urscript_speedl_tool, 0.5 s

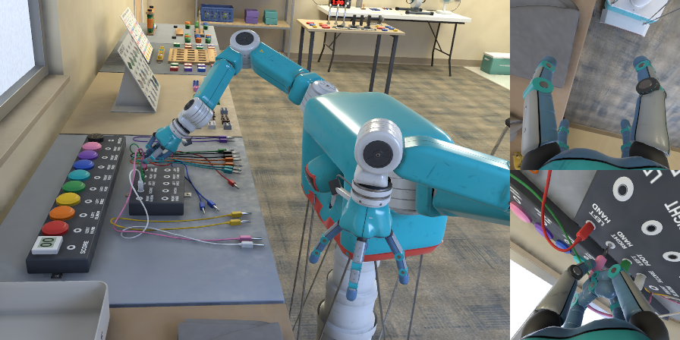R -287 628 1433, -70 71 -3, 6 2 -100, 8, tips 0 -8 126, -12 0 96, 0 14 123, 17 0 76. L 199 481 705, 0 100 0, 31 0 95, 126, tips 0 73 123, 73 0 123, 0 -73 123, -73 0 123. Base. Camera 1506, 3 41 91, 100 -6 0

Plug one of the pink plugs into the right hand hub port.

speedl(in_tool([0.013, 0.003, 0.018, 0.00, 0.00, 0.00]), a=5) # right
rq_move(255) # right
set_thumb([0.000, 0.000, 0.000]) # right
set_index([0.000, 0.000, 0.000]) # right
set_middle([0.000, 0.000, 0.000]) # right
set_ring([0.000, 0.000, 0.000]) # right
speedl(in_tool([0.000, 0.000, 0.000, 0.00, 0.00, 0.00]), a=5) # left
rq_move(0) # left
set_thumb([0.000, 0.000, 0.000]) # left
set_index([0.000, 0.000, 0.000]) # left
set_middle([0.000, 0.000, 0.000]) # left
set_ring([0.000, 0.000, 0.000]) # left
set_base([0.000, 0.000, 0.000])
